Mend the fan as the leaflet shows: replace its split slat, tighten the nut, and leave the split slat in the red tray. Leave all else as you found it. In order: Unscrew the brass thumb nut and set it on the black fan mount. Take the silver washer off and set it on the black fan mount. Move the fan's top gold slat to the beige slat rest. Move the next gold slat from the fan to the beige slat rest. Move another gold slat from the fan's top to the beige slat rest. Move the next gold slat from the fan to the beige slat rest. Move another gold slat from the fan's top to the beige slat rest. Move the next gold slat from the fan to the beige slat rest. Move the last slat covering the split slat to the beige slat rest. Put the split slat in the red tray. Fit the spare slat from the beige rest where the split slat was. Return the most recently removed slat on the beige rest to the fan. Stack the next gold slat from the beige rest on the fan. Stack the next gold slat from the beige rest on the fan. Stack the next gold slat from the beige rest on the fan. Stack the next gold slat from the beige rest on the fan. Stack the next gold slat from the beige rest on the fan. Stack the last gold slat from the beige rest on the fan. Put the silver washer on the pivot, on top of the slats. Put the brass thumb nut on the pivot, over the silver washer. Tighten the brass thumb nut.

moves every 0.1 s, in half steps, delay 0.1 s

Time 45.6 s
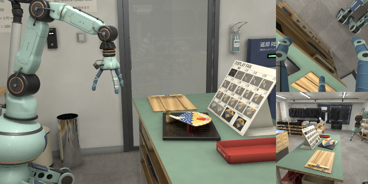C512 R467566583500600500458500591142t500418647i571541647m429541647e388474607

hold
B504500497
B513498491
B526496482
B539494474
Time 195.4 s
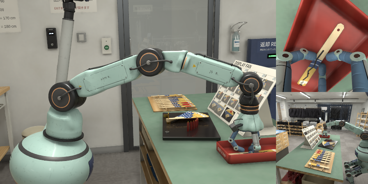C512 R595609487500600497487503599026t500477633i517510632m483511632e513528513

Rt500498500i504502500m496502500
hold
hold
R500496500
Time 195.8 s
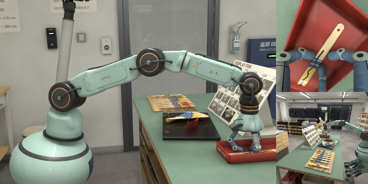C512 R595609487500600497487503599032t500475633i520512632m480512632e513528513

R500488500
R500480500i501501501
R499472503
R499464503m499500501
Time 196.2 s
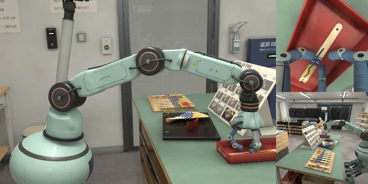C512 R595606487500600497487503599033t500475633i521512632m479513632e513527513

R501458502
R500448500
R500434500
R500420500
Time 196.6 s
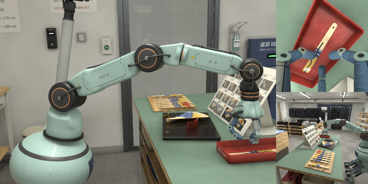C512 R595594488501600497487503599034t500475633i521513633m478513633e511523514

R500414500
R498418501
R499428503
R499440504
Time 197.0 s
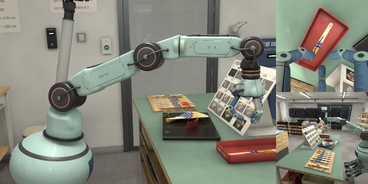C512 R595577488501600497487503599034t500475633i522513633m478513633e511523513

R496444512
R486448534503500501500
R478448556
R471456579504500501500
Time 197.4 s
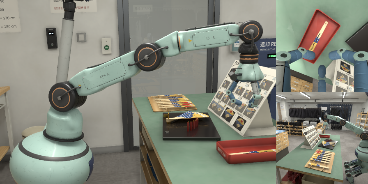C512 R594565493501600498487502599034t500475633i522513633m478513633e512523514

R465464598505500503500
R461470612505500503500
R459470619506500500500
R458472617506502500500
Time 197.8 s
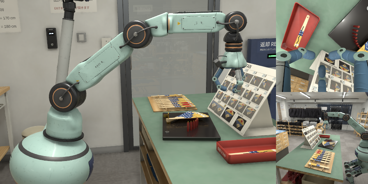C512 R585557518500600502487498599034t500475633i522513633m478513633e498499528

R456472617507502502500
R460472614507500502500
R460472616
R460472616505500503500
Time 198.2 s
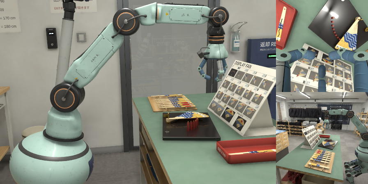C512 R577551541500600505488495599034t500475633i522513633m478513633e491491536

R459472619507500502500
R458474617507500502500
R460472616507500502500
R459472619507500502500
